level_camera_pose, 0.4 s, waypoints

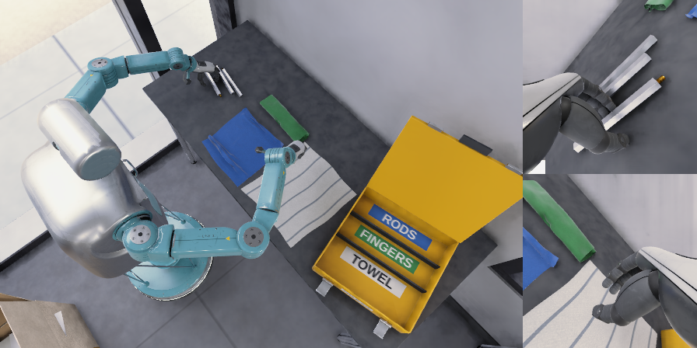R 67 1236 581, 0 100 0, 68 -1 74, 30, tips 15 24 125, 21 69 125, 4 69 125. L -291 1324 1016, 0 100 -1, -88 0 -48, 40, tips 15 -19 125, 21 -75 125, 4 -74 125. Base. Camera 1339, -4 92 39, 100 4 0
R517809395500600500568499574030t500500500i500500500m500500500 L427831504500600499412500452040t500500500i500500500m500500500 B500500500

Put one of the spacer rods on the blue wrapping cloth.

L428831504500600501412500452029t500492500i500507500m500501500
